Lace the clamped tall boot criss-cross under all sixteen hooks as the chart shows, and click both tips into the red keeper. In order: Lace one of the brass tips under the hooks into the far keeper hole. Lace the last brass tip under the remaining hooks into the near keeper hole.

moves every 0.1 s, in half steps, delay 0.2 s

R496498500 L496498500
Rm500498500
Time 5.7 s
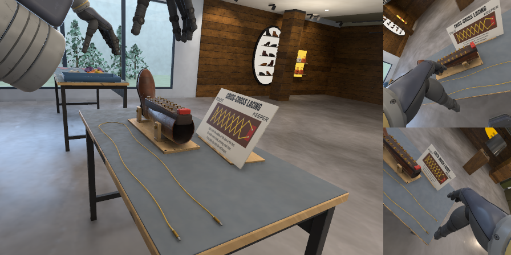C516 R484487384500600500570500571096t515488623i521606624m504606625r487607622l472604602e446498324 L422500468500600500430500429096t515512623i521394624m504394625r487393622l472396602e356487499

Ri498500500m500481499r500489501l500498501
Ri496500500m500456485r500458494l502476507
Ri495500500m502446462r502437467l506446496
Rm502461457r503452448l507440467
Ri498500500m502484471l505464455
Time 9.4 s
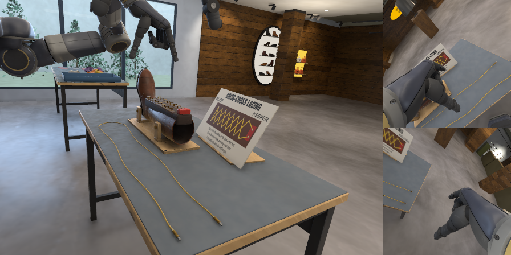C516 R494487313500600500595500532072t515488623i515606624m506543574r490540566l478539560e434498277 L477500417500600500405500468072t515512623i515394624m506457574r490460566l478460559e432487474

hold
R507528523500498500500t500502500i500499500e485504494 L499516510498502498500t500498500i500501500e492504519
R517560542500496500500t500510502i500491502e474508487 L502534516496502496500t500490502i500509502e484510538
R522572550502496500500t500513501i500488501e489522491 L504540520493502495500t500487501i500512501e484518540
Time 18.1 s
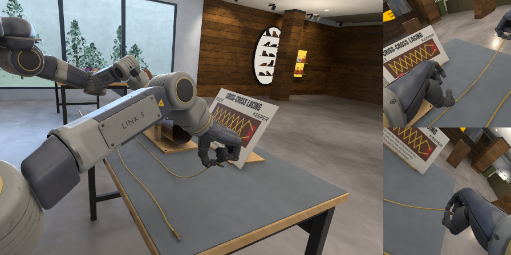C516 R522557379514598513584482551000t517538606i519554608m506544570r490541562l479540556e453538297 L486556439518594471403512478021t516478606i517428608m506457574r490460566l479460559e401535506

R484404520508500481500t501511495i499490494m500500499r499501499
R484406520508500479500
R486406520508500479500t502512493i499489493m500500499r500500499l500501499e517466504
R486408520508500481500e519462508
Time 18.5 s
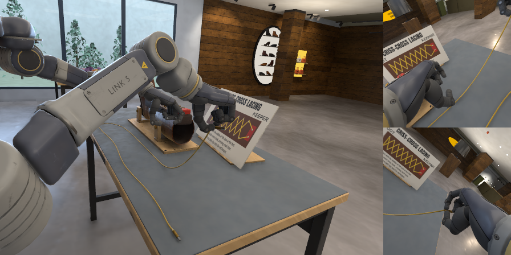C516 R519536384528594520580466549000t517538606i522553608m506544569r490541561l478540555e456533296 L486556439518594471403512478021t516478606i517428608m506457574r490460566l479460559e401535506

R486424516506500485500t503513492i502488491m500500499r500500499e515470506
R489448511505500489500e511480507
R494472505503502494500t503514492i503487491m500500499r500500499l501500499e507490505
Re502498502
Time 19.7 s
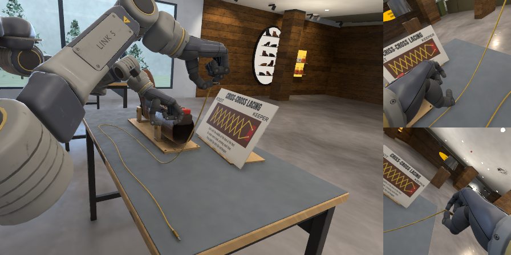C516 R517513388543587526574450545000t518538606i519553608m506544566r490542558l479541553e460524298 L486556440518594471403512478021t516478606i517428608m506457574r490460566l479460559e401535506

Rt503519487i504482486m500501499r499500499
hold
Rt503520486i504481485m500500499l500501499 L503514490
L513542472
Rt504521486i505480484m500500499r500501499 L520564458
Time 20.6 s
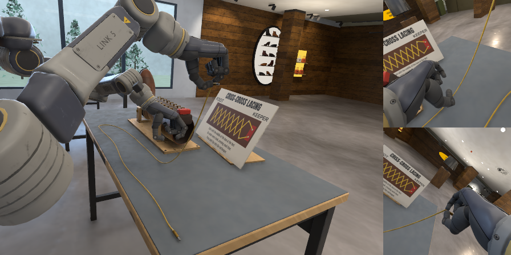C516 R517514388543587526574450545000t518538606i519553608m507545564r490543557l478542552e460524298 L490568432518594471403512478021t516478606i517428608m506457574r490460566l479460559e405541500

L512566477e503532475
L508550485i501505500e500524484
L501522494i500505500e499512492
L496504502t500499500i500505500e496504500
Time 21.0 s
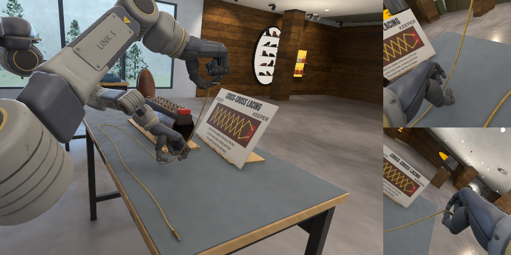C516 R517514388543587526574450545000t518538606i519553608m507545564r490543557l478542552e460524298 L494583425518594471403512478016t517475606i517431608m506457574r490460566l479460559e407548494

L494500505t500498500i500505500e494502503
Rt503522484i505479482m500500499r500500499l500500499 L497502506t500497500i500505500e494502503
L497504506t501496500i501505500e494502503
L495504507t501496500i501505500e492502505
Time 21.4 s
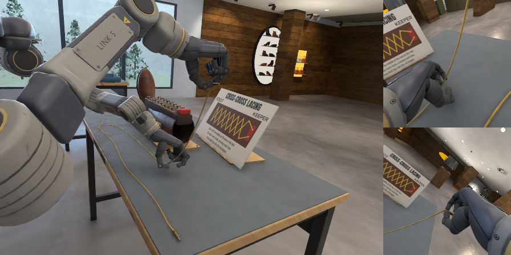C516 R517514388543587526574450545000t518538606i519553608m507545564r490543557l478542552e460524298 L494587425518594471403512478011t517473606i518437608m506457574r490460566l479460559e407550493

L491502509t500496500i501505500e491500507
L488500517t500497500i501505500e485500512
L485498526t499497500i500505499e478500517
R502494504 L476486541502500502500t500497500i500505499e475486527
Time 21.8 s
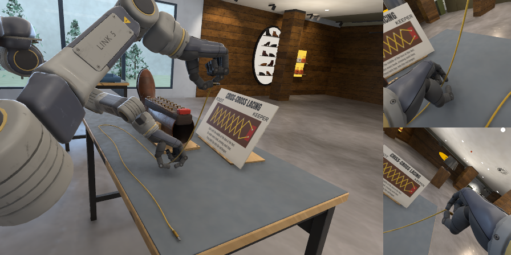C516 R517514388543587526574450545000t518538606i519553608m507545563r490543556l478542551e460524298 L493588426518594471403512478003t518468606i519443608m506457574r490460566l479460559e405551494

R511488509 L465462562511500507500t500496500e476462541
R515484512 L458446577517500510500t500496500i501504499e477446547
R517484512 L458440581519500512500t500496500i501504499e479438545
R519482510 L458440581520500514500t500495500e476438541
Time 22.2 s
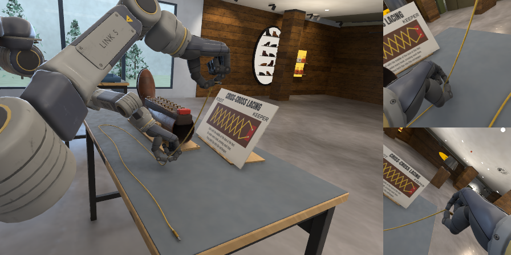C516 R518513389543587526574450545000t518538606i519553608m507545563r490543556l478542551e461523299 L488584435516595474403511478000t518464607i519448608m506457574r490460566l479460559e400547500

R521480508 L457444581522500514500t500500499i499500500e472438537
R523478504 L455450585522500514500t501491495i501509495m500500499r500500499l500500499e464440536
R519480508 L455448583519500512500t502483488i503516488m500500497r500500497l500500497e457444533
R517482512 L453452584515500510500t504477483i505520482m500500497e447454528
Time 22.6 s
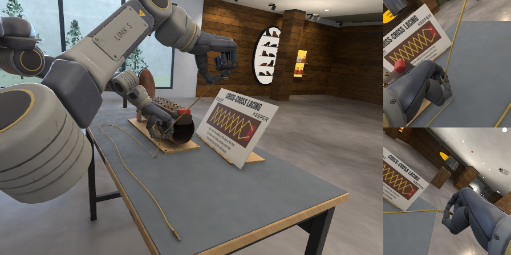C516 R523510392543587526574450545000t518538606i519553608m507545563r490543556l478542551e464520302 L479571453507599489402505479000t518461607i520450608m506457574r490460566l479460559e394534509

R517484512 L451458586509500505500i505520482m500500497r500500497l500500497e428468524
R517484512i505479481 L449462588m500500497r500500497e415482517
R519484510 L447468590500500502500t504477483m500500497r500500497l501499498e407492512
R519484510 L448472592m500500497r500500497l501499498e410498504
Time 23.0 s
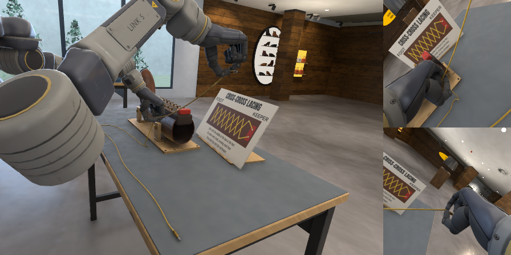C516 R527506394543587526574450545000t518538606i519553608m507545563r490543556l478542551e466517305 L468561472501600500402501479000t518460606i520451607m506457571r490460563l479460556e381524516

R519484508 L448474592m500500497r500500497l500499498e415500497
R519484508 L447474590m500500497l500500498e421500493
R519484510 L448474592i505521482m500500497r499499498l500500498e428498490
R519484510 L452476594500498500500l500499498e438500489
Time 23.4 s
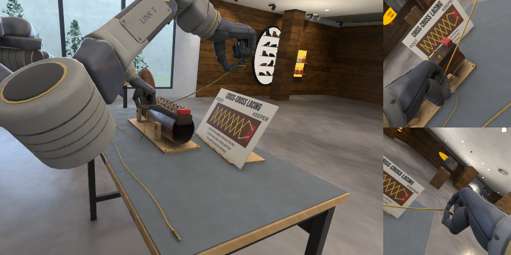C516 R532503397543587526574450545000t518538606i519553608m507545563r490543556l478542551e468514309 L457555492500600500402500480000t517460606i520451607m506456567r491460559l479459553e360523516

R519484510 L458478597500492500500t504477483m500499498r500499499e457494491
R519482508 L462480599500486500500r500499499e465494492
R519484508 L465480600502482500500m500499499r500499499e479490494
R519484508 L492478593502478500500i505521481r500499499
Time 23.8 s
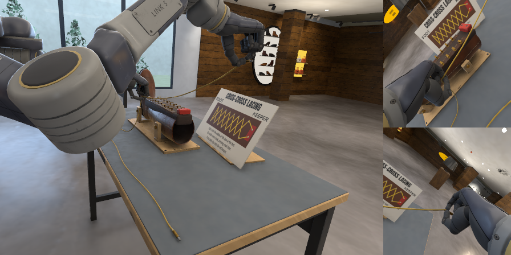C516 R536499399543587526574450545000t518538606i519553608m507545563r490543556l478542551e470511313 L446550513500600500403500477000t517460606i520451607m506456564r490459557l478458551e346523514

R519484510 L537476582500470500500r500499499
R521484510 L572480571500464502500
R521484508 L587486561502464502500e593462520
R521484506 L590492555502464500500e600460513
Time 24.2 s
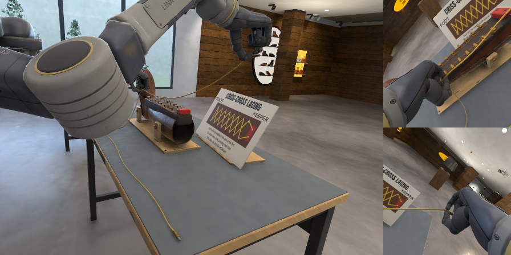C516 R541496402543587526574450545000t518538606i519553608m507545563r490543556l478542551e472508317 L445546534501600499408500460000t517460606i520451607m506455563r490458556l478458551e348520515

R517482508 L590496553502462500500
R515484506 L590506551504462500500
R513488505 L590518549504462498500
R508494501 L568518535502470498500
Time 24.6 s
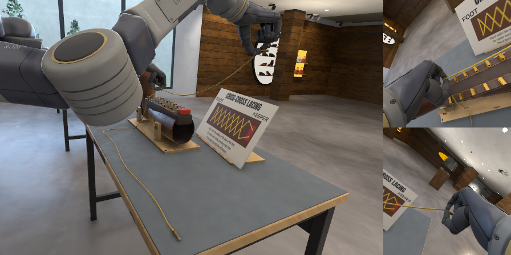C516 R546493404543587526574450545000t518538606i519553608m507545563r490543556l478542551e473505322 L465544548499600499422499437000t517460606i520451607m506455563r490457556l478458551e369512518

L532508513
Rt502522485i505478480 L506500499504496500500
R494496497
hold
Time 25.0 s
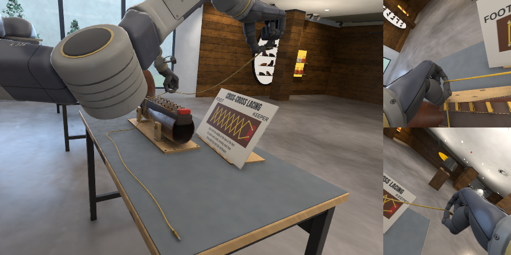C516 R548491406543587526574450545000t518538606i519553608m507545563r490543556l478542551e474504324 L479547556500600499436499423000t517460606i520451607m506455563r490457556l478458551e386511516

hold
hold
R502500498 L502500498
R500500496
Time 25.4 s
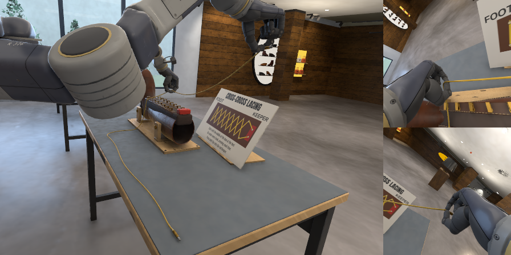C516 R548491405543587526574450545000t518538606i519553608m507545563r490543556l478542551e474504324 L478547556500600500437500422000t517460606i520451607m506455563r490457556l478458551e386511516

L500498496
hold
hold
hold
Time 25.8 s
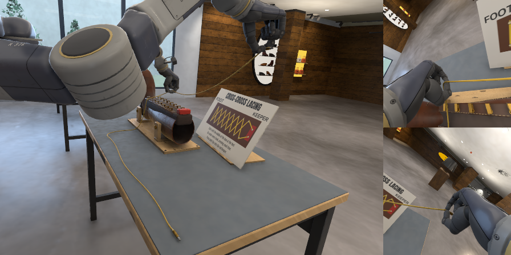C516 R548491405543587526574450545000t518538606i519553608m507545563r490543556l478542551e474504324 L479547556500600500437500422000t517460606i520451607m506455563r490457556l478458551e386511516

hold
hold
hold
hold
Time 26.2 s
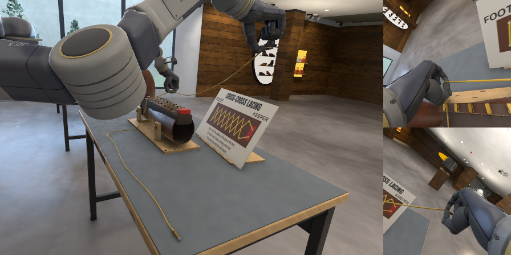C516 R548491405543587526574450545000t518538606i519553608m507545563r490543556l478542551e474504324 L479547555500600500437500422000t517460606i520451607m506455563r490457556l478458551e386511516

hold
hold
hold
hold
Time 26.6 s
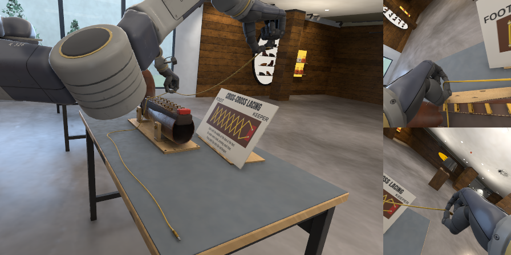C516 R548491405543587526574450545000t518538606i519553608m507545563r490543556l478542551e474504324 L479547555500600500437500422000t517460606i520451607m506455563r490457556l478458551e386511516

hold
hold
hold
hold
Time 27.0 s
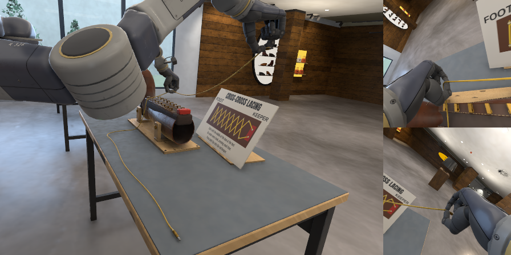C516 R548491405543587526574450545000t518538606i519553608m507545563r490543556l478542551e474504324 L479547555500600500437500422000t517460606i520451607m506455563r490457556l478458551e386511516

hold
hold
hold
hold
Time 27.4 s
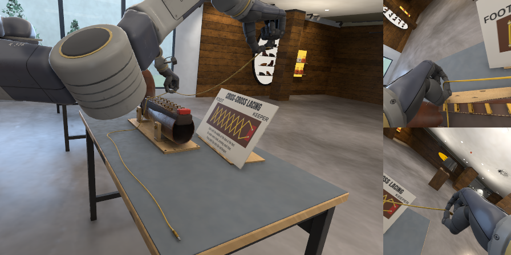C516 R548491405543587526574450545000t518538606i519553608m507545563r490543556l478542551e474504324 L479547555500600500437500422000t517460606i520451607m506455563r490457556l478458551e386511516

Rt502521486i505478479
hold
hold
hold
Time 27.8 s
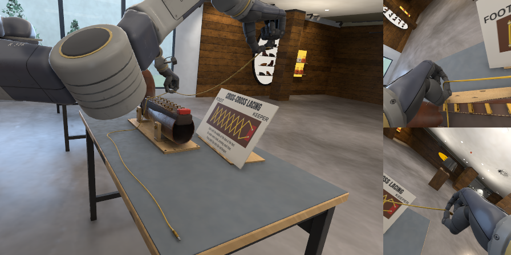C516 R548491405543587526574450545000t518538606i519553608m507545563r490543556l478542551e474504324 L479547555500600500437500422000t517460606i520451607m506455563r490457556l478458551e386511516

hold
hold
hold
hold
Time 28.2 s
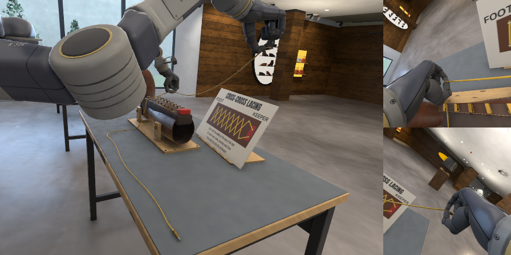C516 R548491405543587526574450545000t518538606i519553608m507545563r490543556l478542551e474504324 L479547555500600500437500422000t517460606i520451607m506455563r490457556l478458551e386511516

hold
hold
hold
hold
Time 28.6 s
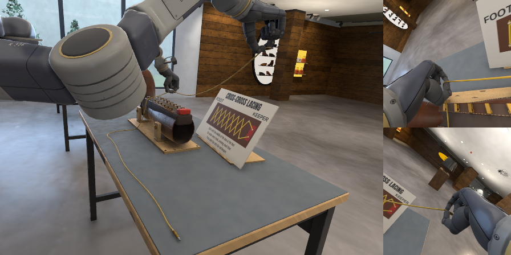C516 R548491405543587526574450545000t518538606i519553608m507545563r490543556l478542551e474504324 L479547555500600500437500422000t517460606i520451607m506455563r490457556l478458551e386511516

hold
hold
hold
hold
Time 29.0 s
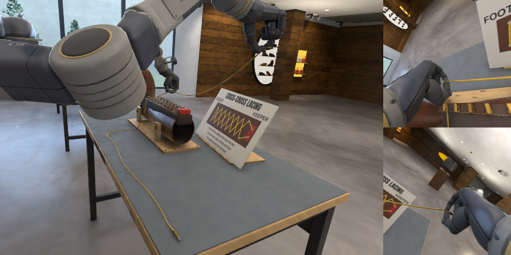C516 R548491405543587526574450545000t518538606i519553608m507545563r490543556l478542551e474504324 L479547555500600500437500422000t517460606i520451607m506455563r490457556l478458551e386511516

hold
hold
hold
hold
